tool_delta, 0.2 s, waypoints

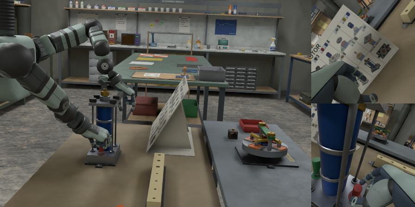R -176 434 1259, 3 85 52, 100 -1 -5, 18, tips 12 18 104, 13 61 105, 5 36 62, -8 34 56. L -109 359 1534, 0 100 0, -100 0 7, 21, tips 13 -16 104, 13 -63 106, 5 -36 62, -9 -34 55. Base. Camera 502, 1 21 98, 100 -4 0

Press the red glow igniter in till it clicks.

R500499501500500500499t500500500i500500500m500500500r500500499 L500500500500500500501t500501500i500500500m500500500r500500500 B500500500
